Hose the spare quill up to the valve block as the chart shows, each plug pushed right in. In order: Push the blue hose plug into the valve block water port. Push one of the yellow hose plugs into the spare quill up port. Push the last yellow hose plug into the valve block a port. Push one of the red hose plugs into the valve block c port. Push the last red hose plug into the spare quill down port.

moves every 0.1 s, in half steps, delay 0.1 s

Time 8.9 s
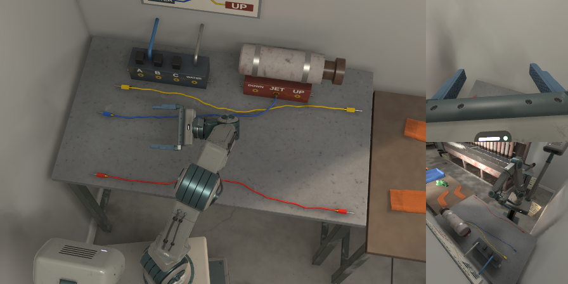C566 R445884430401507508505465594110e482824360

hold
B501500495
B503500484
B505500467
R502500502 B508500451
B510499439
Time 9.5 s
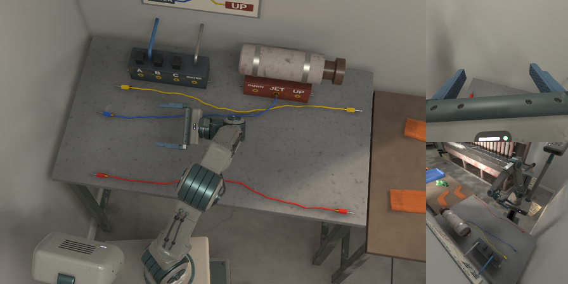C566 R452884432401507514511465593110e484824360

R502500501 B511499432
R502500499 B511499430
B511499432
B511499437
B509499445
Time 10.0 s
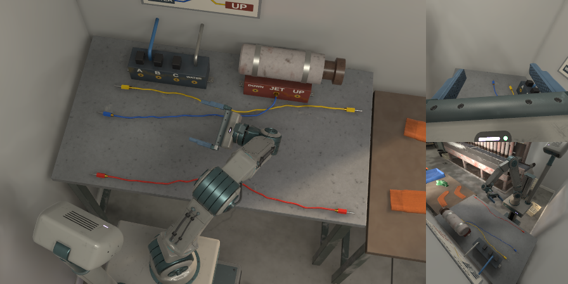C566 R485884435409507541536465587110e496824356

B507500458
B504500474
R498500501 B502500490
R497500502
hold
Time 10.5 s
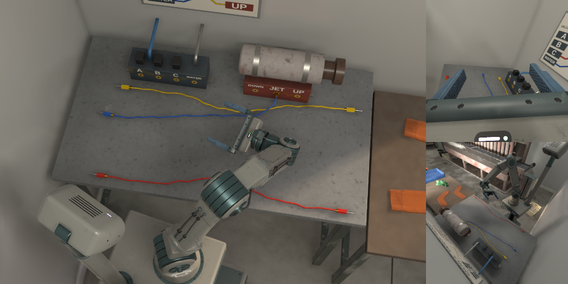C566 R495884434413507549544465583110e499824355

hold
hold
hold
R486510508497498500497
R470524516495498496492
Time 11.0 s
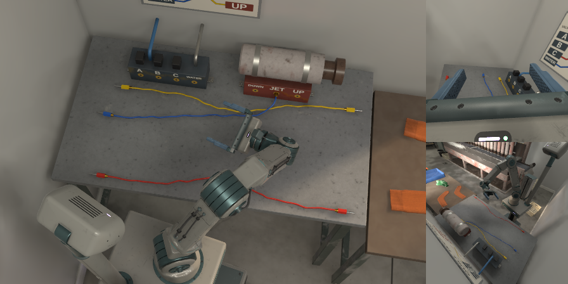C566 R494884435412507548543466584107e499824356

R450540526491496494500
R433550533487494492493
R424558539486492490500
R421560541485492489494
R421562541485494489500
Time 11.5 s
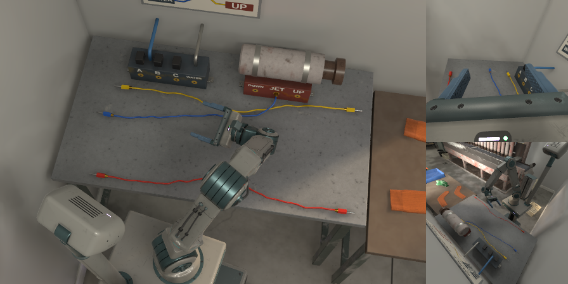C566 R478896443411517542536472589089e499825361

R421562541486494488493
R421562541486494488500
R421560541486496488494
R421560541486496488500
R421560541488494486494
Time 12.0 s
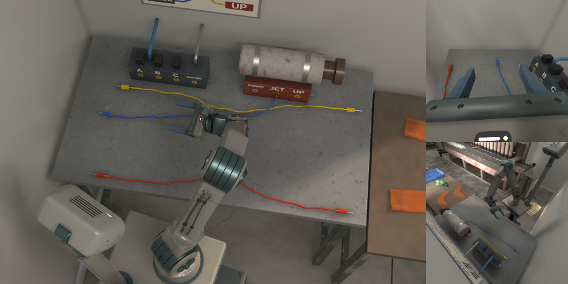C566 R454915455412533533528481594076e498830377

R423560540488494486500
R423560540488496486493
R423560540488496486500
R424560541488496486494
R422560543488498486500
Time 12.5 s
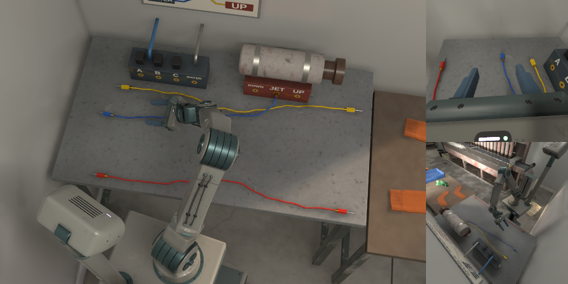C566 R433932467415547523521490597057e494839394

R421560541488498486493
R423560540490496485500
R424560541491496487495
R426556540491498487500
R430552537491498487497
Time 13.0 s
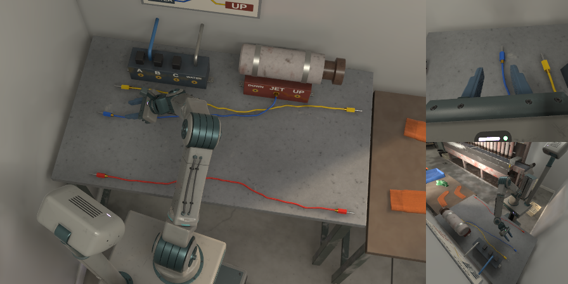C566 R413947477420558515517497599045e484848409

R446540528495498489500
R465528520497500492500
R485514510
hold
R500498500
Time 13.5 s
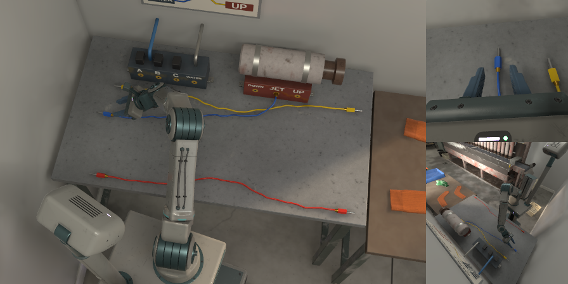C566 R403955483425565512516500599042e472855417

hold
hold
hold
R491508501500502500500
R482518503500504500500
R469532505500506500500
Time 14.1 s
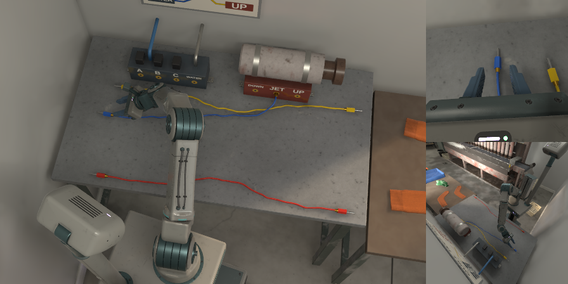C566 R402956483425565513517500599042e472855418

R463540507500506500500
R461544508500506500500
R465544505500506500500
R473536504
R482526503500502500500
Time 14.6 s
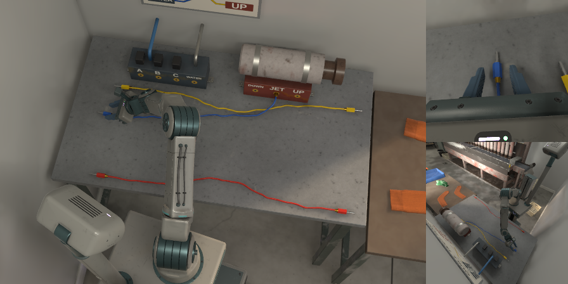C566 R393966484425565517522500598042e469864423

R491518501
R497512500
hold
R500502500500500500460
R500502500500500500460
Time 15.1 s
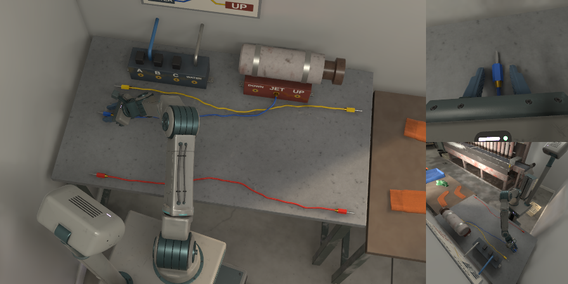C566 R390971485426565517523500597042e468868425

R500502500500500500462
R500502500
hold
hold
R501484502500504500500
R503464500500508500500
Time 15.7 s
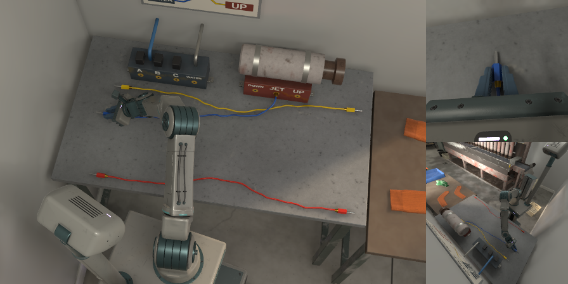C566 R391971485426565517523500597016e468868425

R510440500500514500500
R521430502500520500500
R541446506500528500500
R555470505500532500500
R557490504500528500500
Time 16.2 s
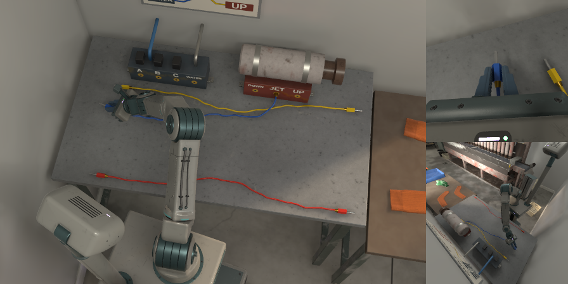C566 R398956486431564534544500590016e476855417

R548498503500522500500
R540502498500520500500e555508491
R546502499498522501500e502478482
R559502500500528500500e454450473
R569500505502534499500
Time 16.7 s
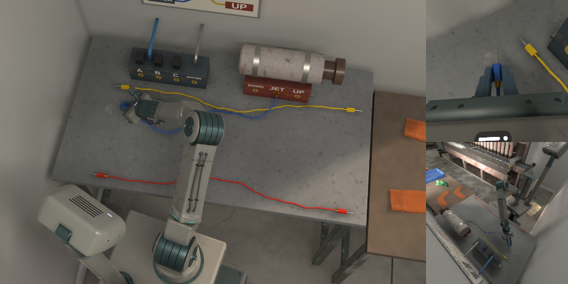C566 R412956486440564548563501578016e482851412

R578500506500538500500
R578500506500538500500
R577498505500538500500
R577498505500538500500
R577500502500536500500
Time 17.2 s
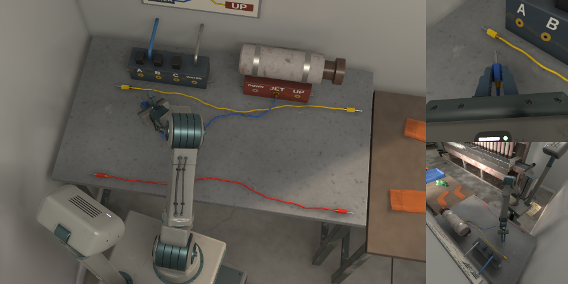C566 R433956487460564565586501551016e471842406

R576502500499536498500
R576502500499536498500e459488490
R576502500500536500500e449492494
R576502500500538500500e448496495
R577502502500538500500e444500498
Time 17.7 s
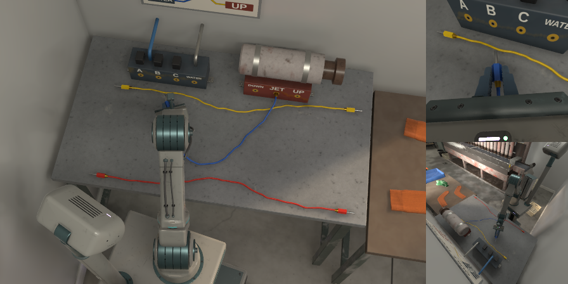C566 R454957487484565575598501520016e461839403

R572504505500536500500e427510505
R562510515499534498500e407524514
R549516531499532498500e397542521
R536518541502528499500e405552525
R522518538502520499500e426550523
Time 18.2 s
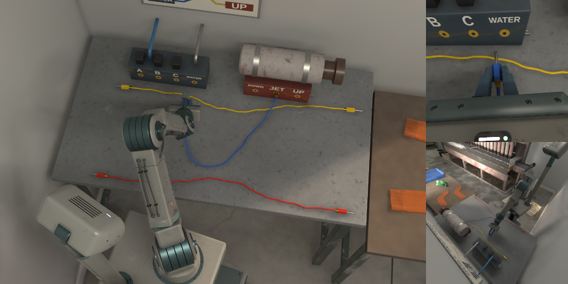C566 R470959493507565576599500490016e439847407

R511514529500514500500e453538516
R505508514e477520506
Re494506502
hold
hold
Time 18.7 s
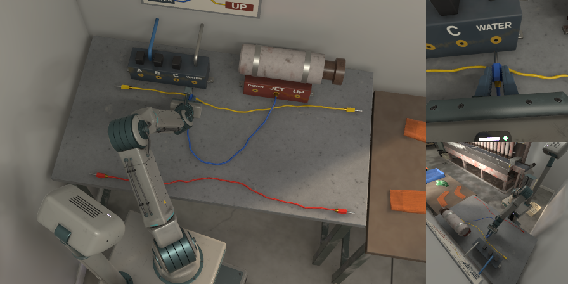C566 R471961497512565575599500484016e433852409

R503502515e495510506
R507500527e492518510
R506500530e495516511
R507500527e498514511
R507498524e498514511
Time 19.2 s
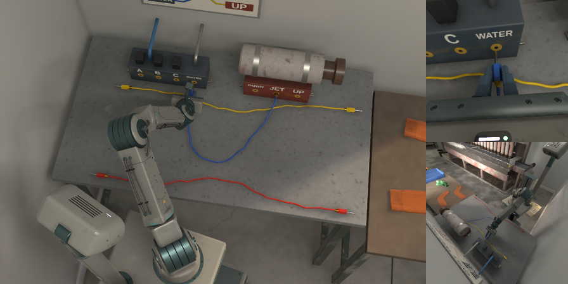C566 R472961503512565575599500484016e432855412

R504500524
R503500525502500499500
R504500527e500514510
R505498531e501516512
R504500534e504516512
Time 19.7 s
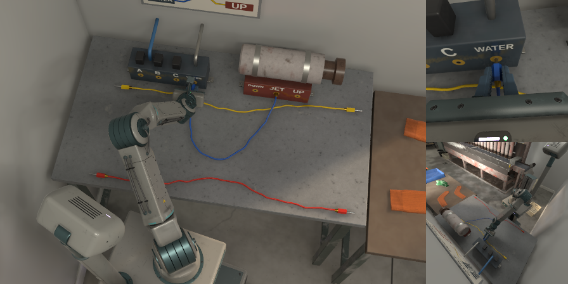C566 R474961508513565575599500484016e432858414

R504500541e508516514
R505500545e510516515
Re508512511
R503498532
hold
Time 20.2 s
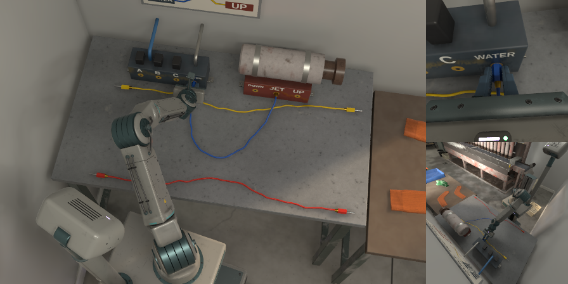C566 R474961510513566574599499483016e434859415

hold
R501500522
R499500513
R500500503
R499500496
R499500496
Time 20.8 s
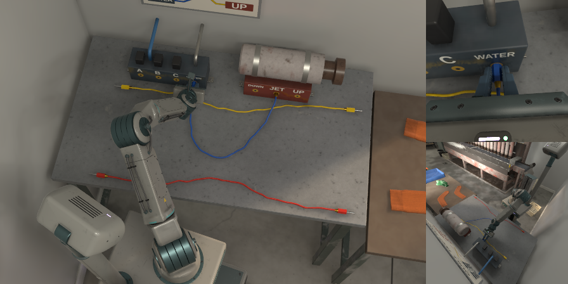C566 R474961510513565575599500484016e432859415

hold
hold
R499500496500500500526
hold
hold
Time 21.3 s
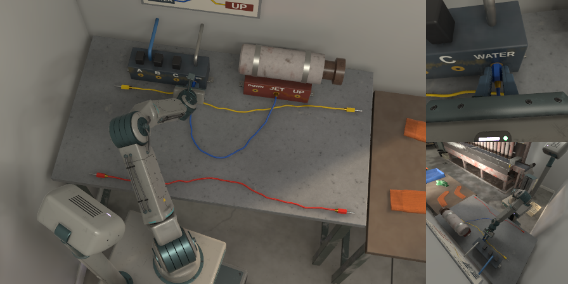C566 R474961510513565575599500483037e432859415

hold
hold
hold
R499486488
R497470475
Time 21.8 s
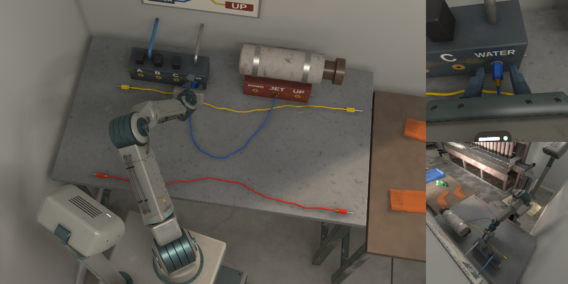C566 R474961509513565575599500484042e432859415

R498452460
R510444451500502500500
R539450455500508500500
R571462465500514500500
R596478476500516500500
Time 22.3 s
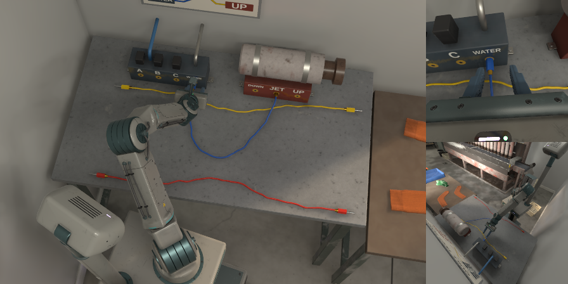C566 R481948498517564575598500478042e435846405

R604490485501518502500
R608496487500518500500
R608496490502518499500
R608498490502520499500
R607500488502520499500
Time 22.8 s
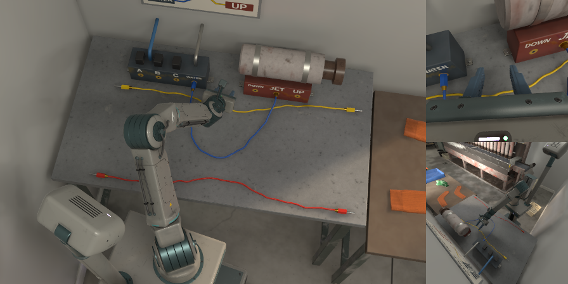C566 R510946494529564571592500462042e447846409

R608500487500518500500
R608500487500518500500
R608504487502518499500
R604506488502518499500
R606508487500520500500
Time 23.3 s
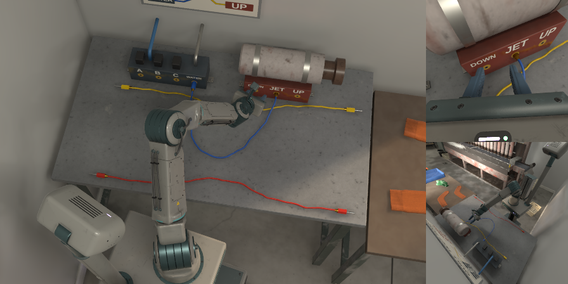C566 R537947491540563566585500448042e459849413

R607508486500520500503
R607510486502518499500
R604512485502518499500
R606514484502518499500
R606514484500518500500
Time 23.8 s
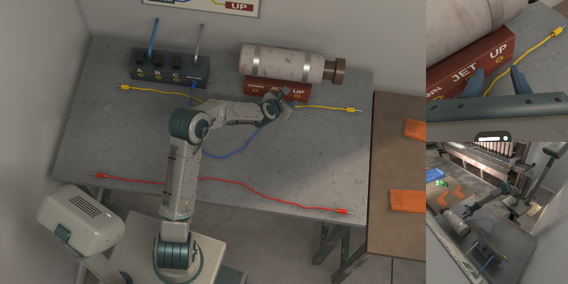C566 R569950487553562558574500432045e479857418

R604516485500518500500
R606516487502518499500
R604518488500518497500
R602520489500518497500
R598520490502518499500
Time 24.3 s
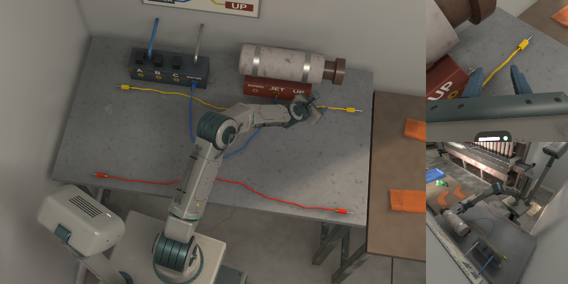C566 R594955483561562549563500422045e495865418

R592518492500516500500
R571514494500512500500
R550508494502508499500
R523502498
hold
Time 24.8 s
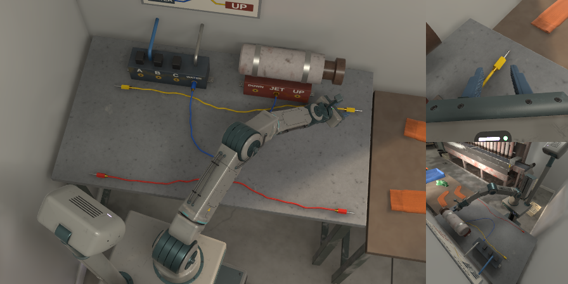C566 R614959481567561542553500415045e513875413

hold
hold
hold
hold
R514508510500504500500
R530520518498510501500
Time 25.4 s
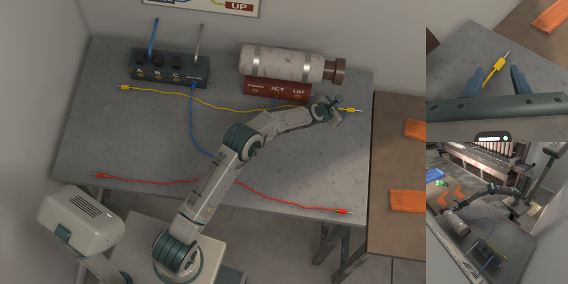C566 R614959481567561542553500415045e513875413

R541534520498512501500
R541540520500510500500
R530540515502506499500
R519536509
R506524505
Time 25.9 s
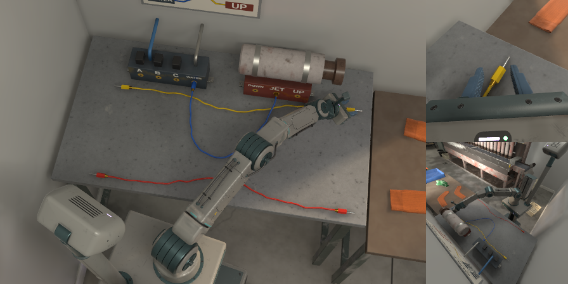C566 R623967486570562536545500411045e523892411

R501512502
hold
R499502498
hold
R500502500498500501460
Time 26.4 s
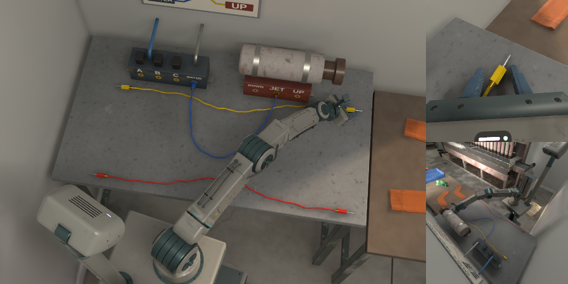C566 R624971487570561536546500411045e524896412

R500502500498500501460
R500502500500500500460
hold
hold
hold
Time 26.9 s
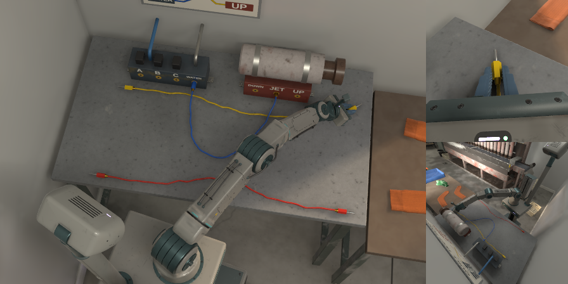C566 R624971486570561536546500411017e524896412

hold
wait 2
R498484497
R497464492500496500500
R492436486500490500500
R486426480500482500500
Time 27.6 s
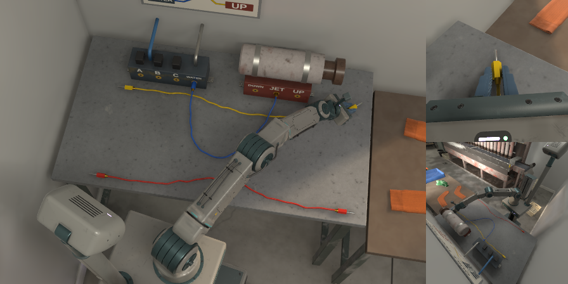C566 R623964485569561538549500413017e523887410

R473444475500474500500
R458474471501466502500
R444492469501464502500
R435500470500462500500
R422502472498462501500e489446471
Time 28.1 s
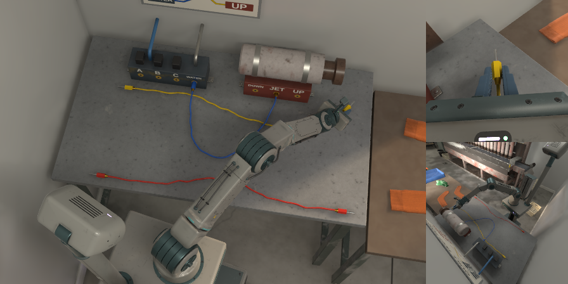C566 R613956478557561555570500428016e522870402

R413504473498462501500e489450471
R402502476500464500500e483452475
R395504479500464500500
R389504485500466500500
R391506491498466501500
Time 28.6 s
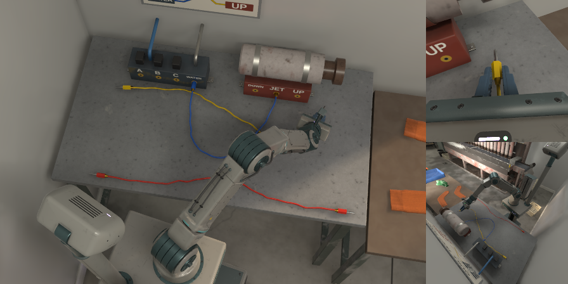C566 R584956471533561572591500458016e516854396

R407512514498468501500
R428520536500470500500
R461524545501478502500
R486518539500486500500
R499510523500494500500
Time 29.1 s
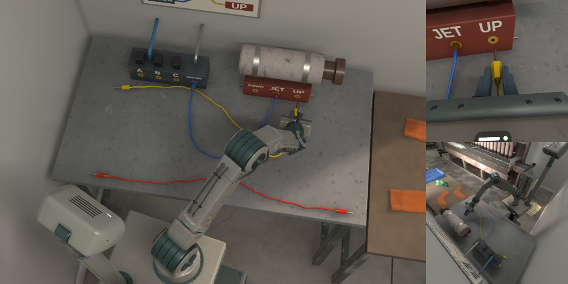C566 R569961479515562577598500481016e515856398

hold
R500500500
hold
hold
hold
R504500512
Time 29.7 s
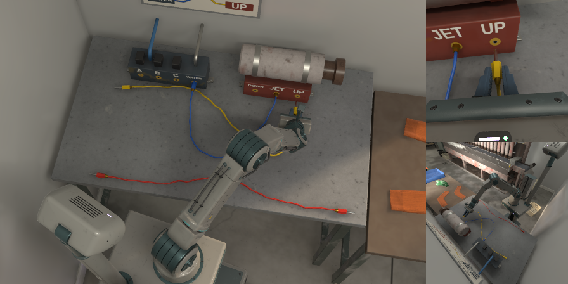C566 R569961480515561577598500481016e516857398

R507502524500498500500
R507502527
R506500523
R503500522
R502500523
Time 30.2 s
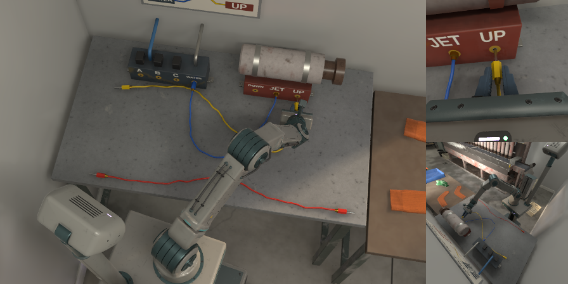C566 R570962486514562578598500482017e517860400

R503498525
R504498527
R506500533
R505500535
R507498541
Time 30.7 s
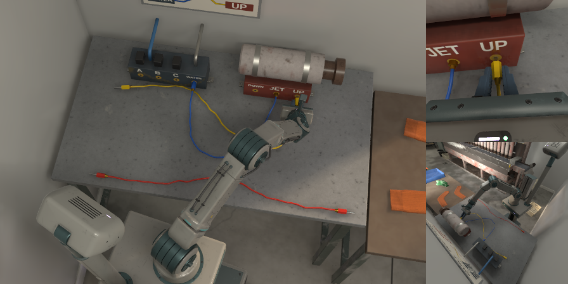C566 R571962489513563577598500483017e517863402

R509498547
R507498544
hold
hold
R502498520
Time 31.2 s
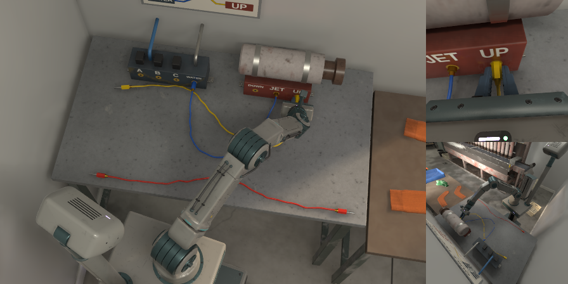C566 R571962492514564576598500482017e517864403

R502498513
R501498504
R500498497
R499498496
hold
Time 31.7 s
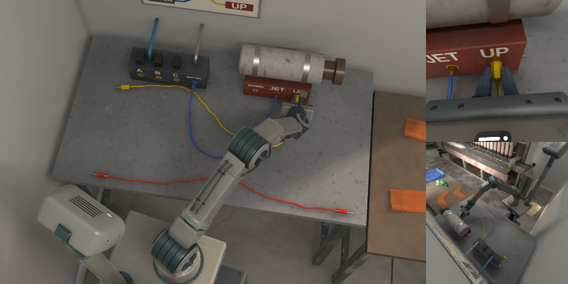C566 R571962492514562577598500482016e517863403

R499498496
hold
R499498496501502502526
hold
R500498497
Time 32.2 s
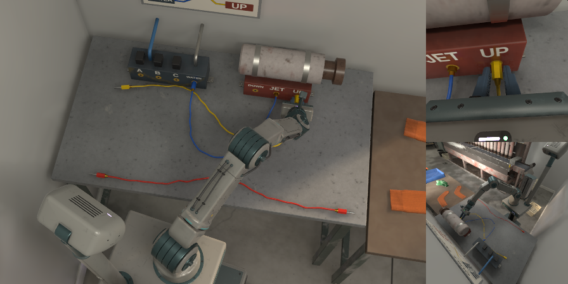C566 R571962492514562577598500482043e517863402

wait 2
R498500501
hold
R498500501
hold
R499496498
R498486490
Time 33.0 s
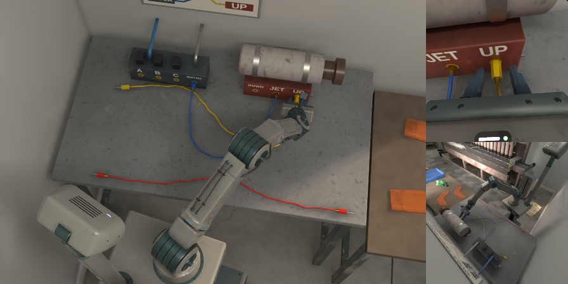C566 R571961492515562577598500481042e517863402

R495472476500498500500
R490454461
R476442456500496500500
R446448469500492500500
R419464486500486500500
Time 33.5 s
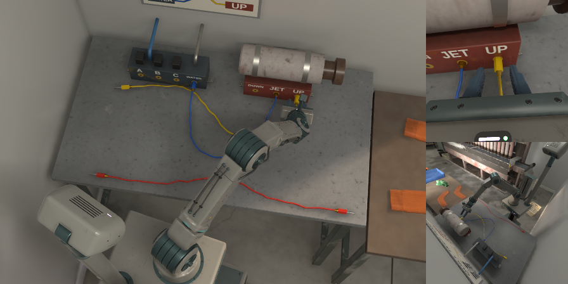C566 R567951483513561578599500484042e512850395

R400482504500482500500
R393490514500480500500
R391496518498480501500
R391496518497480500500
R393498519499480498500
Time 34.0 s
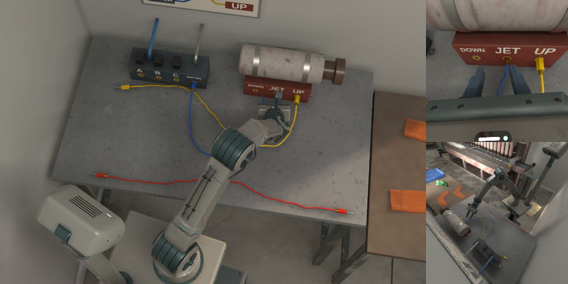C566 R542946485501562579600500499042e504844394

R392498520500480500500
R391500518498480501500
R392502517498480501500
R392504517500480500500
R392506517500480500500
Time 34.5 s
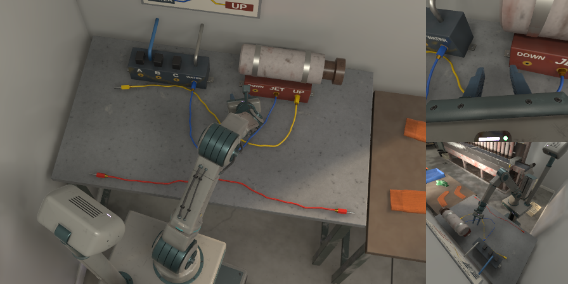C566 R510946491485562577598500519042e493840396

R392504517500480500500
R392506517500480500503
R392510517500480500500
R391512516498480501500
R394512516498480501500
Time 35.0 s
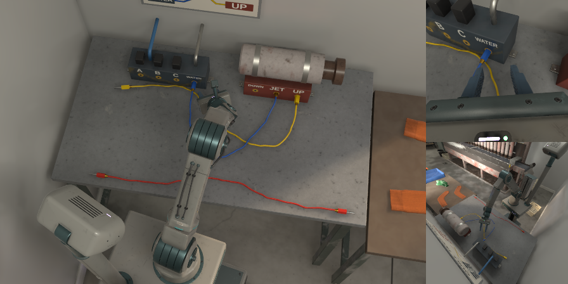C566 R483948496473562573594500535045e487841400

R394512516500480500500
R394514516500480500500
R394514516500480500500
R394516516500480500500
R394518516500482500500
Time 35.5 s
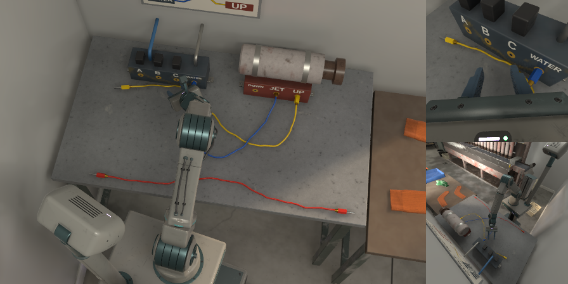C566 R451952501458563566584500554045e477846408

R396520515500482500500
R397520517500480500500
R401518516500482500500
R409516513500484500500
R425512509500486500500
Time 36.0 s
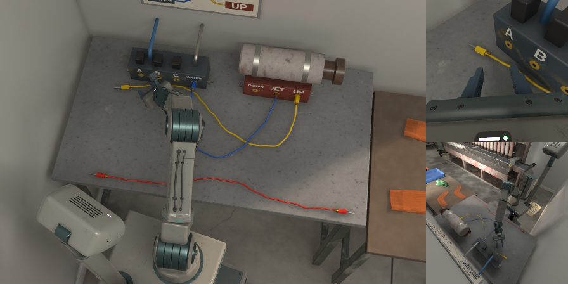C566 R423958505448563557574500567045e469854417

R451508507500490500500
R478504503
R493502500
hold
hold
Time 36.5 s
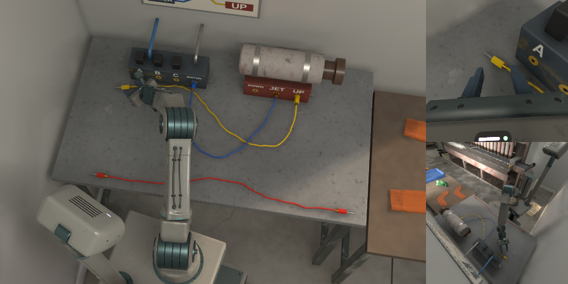C566 R414959506444563554570500572045e467856419

R495502506500494500500e495506506
R488506514500488500500e495518513
R478512521500480500500
R476516524500476500500
R474526526500478500500
